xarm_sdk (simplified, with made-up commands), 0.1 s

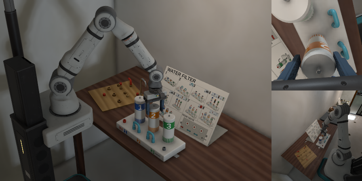R 408 -308 166, -1 0 -100, -96 29 1, 69. Base. Camera -796 -1515 1375, 56 63 -54, 75 -67 0
arm.set_servo_cartesian([407.8, -307.7, 166.2, 179.3, -0.1, -107.1])
arm.set_gripper_position(534)
base.move(0.0, 0.0, 0.0)

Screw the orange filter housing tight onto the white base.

arm.set_servo_cartesian([407.9, -307.7, 167.0, 179.3, -0.1, -80.6])
base.move(-0.1, 0.0, 0.0)
